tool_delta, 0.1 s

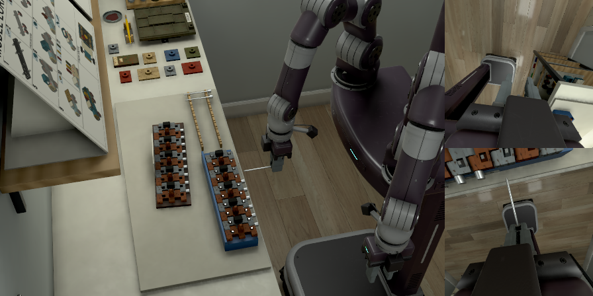R 148 1280 1161, -1 100 1, -20 -1 98, 11. L 348 1187 748, 0 100 1, -98 0 -20, 30. Base. Camera 1331, 0 72 69, 100 0 0

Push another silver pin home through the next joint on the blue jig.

R506493499501500500489 L500500500500500500500 B500500500
